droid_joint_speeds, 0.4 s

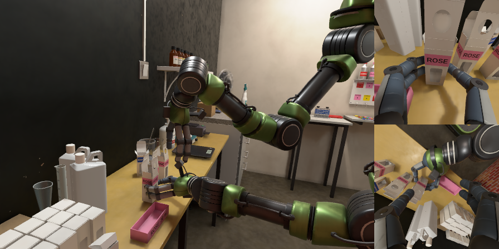R joints -40 36 88 -45 -111 -113, 569 85 202, 5 1 -100, -67 75 -3, 90, tips 0 -54 145, 12 53 147, -12 53 147. L joints -14 -2 89 72 -28 24, 650 62 55, 97 0 -26, 0 -100 0, 36, tips 0 26 145, 12 -27 147, -12 -27 147. Torso joints 566. Base. Camera 347 675 422, 30 -93 -21, -95 -31 5

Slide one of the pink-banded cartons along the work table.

[0.02, -0.06, -0.24, 0.10, 0.12, 0.20, 0.29, 0.000, 0.000, 0.000, 0.000, 0.000, 0.000, 0.000, 0.000, 0.000, -0.09, -0.05, 0.00, 0.04, 0.10, -0.04, 0.83, 0.000, 0.000, 0.000, 0.000, 0.000, 0.000, 0.000, 0.000, 0.000, 0.000, 0.000, 0.000, 0.000]
